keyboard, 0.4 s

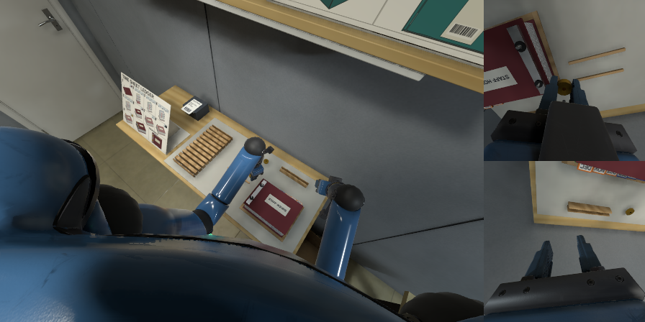R 331 679 283, 16 84 52, -96 0 28, 44. L 46 751 365, 0 100 0, -44 0 90, 25. Base. Head 17 60. Camera 887, 0 86 50, 100 0 0

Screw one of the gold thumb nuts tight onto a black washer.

L> d41 f2 s28 q4 x25
